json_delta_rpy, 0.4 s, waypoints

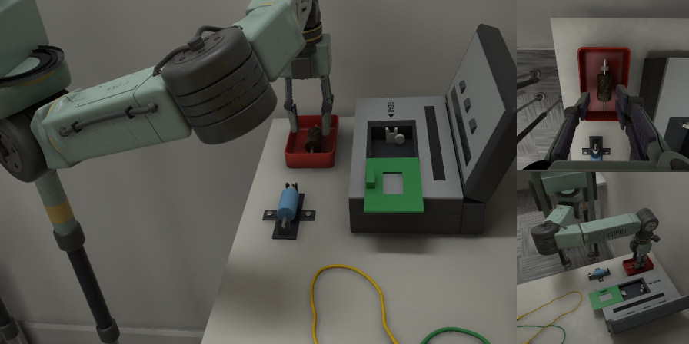R 582 235 62, 0 0 -100, 100 0 0, 43. Camera 710 -659 544, -21 82 -54, 98 17 -12

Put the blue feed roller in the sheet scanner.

{"arm": {"position": {"x": -16.4, "y": -164.5, "z": 8.1}, "rotation": {"roll": -0.1, "pitch": 0.1, "yaw": 0.0}}}
